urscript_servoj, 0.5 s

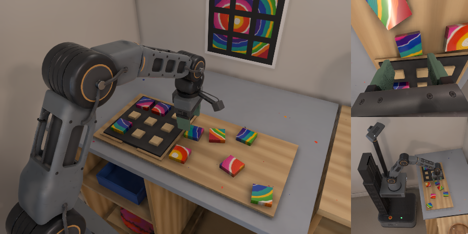R joints -1 26 93 0 61 78, 542 10 71, 0 0 -100, -97 -22 0, 66. Torso joints 361. Base. Camera 24 -393 636, 57 51 -65, 63 -77 -5
servoj([-0.0187, 0.4556, 1.6202, 0.0047, 1.0674, 1.3610])
rq_move(75)
set_torso([0.361])
set_base([0.000, 0.000, 0.0000])

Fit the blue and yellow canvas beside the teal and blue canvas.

servoj([0.0240, 0.4570, 1.6237, 0.0050, 1.0628, 1.3093])
set_base([0.000, 0.000, 0.0001])
